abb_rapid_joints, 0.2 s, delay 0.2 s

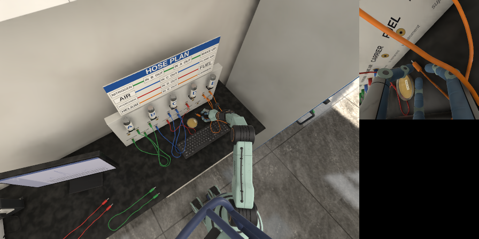R joints 37 54 81 -96 -43 -125, 614 -290 45, 69 27 -67, -63 -24 -74, 29, tips 0 -22 147, 20 11 146, -20 11 146. Torso joints 268. Base. Camera 168 242 1216, 39 -26 -89, -53 -85 1
MoveAbsJ [36.7,54.3,80.7,-96.3,-43.2,-124.6], vmax, fine, tool0;
g_MoveTo 28.6;
Set_thumb [0.0,-21.8,146.5];
Set_index [19.6,11.5,146.4];
Set_middle [-19.6,10.7,146.3];
Set_torso [268.0];
Set_base [0.0,0.0,0.0];

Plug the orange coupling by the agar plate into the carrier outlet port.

MoveAbsJ [35.2,59.6,74.6,-94.5,-47.9,-127.7], vmax, fine, tool0;
g_MoveTo 29.0;
Set_thumb [0.0,-22.0,146.8];
Set_index [19.7,11.6,146.3];
Set_middle [-19.6,10.5,146.4];
Set_base [0.2,0.0,0.0];
